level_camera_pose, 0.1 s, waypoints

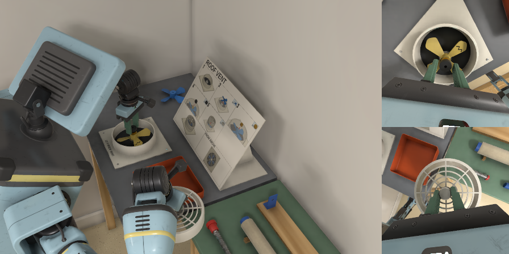R -56 935 755, 21 90 38, 87 1 -49, 27. L -228 1045 1217, -1 100 0, -47 -1 -88, 36. Base. Camera 1118, 0 65 76, 100 1 0
R486734439521590538587501451027 L443761554499600500453499412036 B500500500

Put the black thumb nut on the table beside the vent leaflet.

R486734439521590538587501451016 L443762554499600500453499412015 B501499500
